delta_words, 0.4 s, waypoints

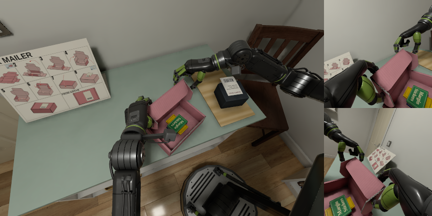R 90 473 373, -40 89 -23, -91 -34 23, 49, tips 10 16 124, 23 81 126, 7 79 125, -10 40 62, -22 40 55. L -42 477 247, 24 88 41, 25 35 -90, 55, tips 11 -12 124, 24 -82 126, 6 -82 125, -10 -40 62, -21 -40 56. Base. Camera 1471, 0 87 49, 100 0 0

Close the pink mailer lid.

R right 1 down 2 near 15 tipaway 4 ccw 14 close 8t500499500i500502500m500499500r500500501l501499501 L right 16 down 2 near 1 tipaway 1 cw 15 tipleft 4 close 9t507500501i500500500m500500500r500500504l500500502 B500500500
